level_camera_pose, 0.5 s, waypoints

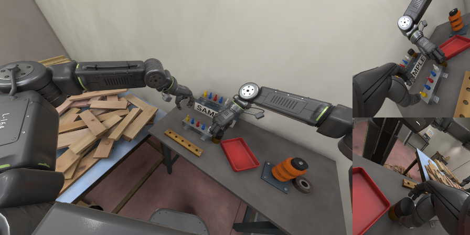R 199 442 322, 0 100 0, -92 -1 -40, 48, tips 13 9 104, 20 70 106, 5 70 106, -8 34 55, -18 33 50. L 36 343 386, 7 100 3, -91 8 -41, 27, tips 13 -19 104, 20 -59 105, 6 -59 105, -8 -34 56, -18 -33 50. Base. Camera 516, 0 73 68, 100 0 0
R550610331500600500408499460048t500500500i500500500m500500500r500500500l500500500 L509586346507600503409508459027t500500500i500500500m500500500r500500500l500500500 B500500500

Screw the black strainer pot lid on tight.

R550611330500600500411500455042t500504500i500496500m500495500 Ll501500499
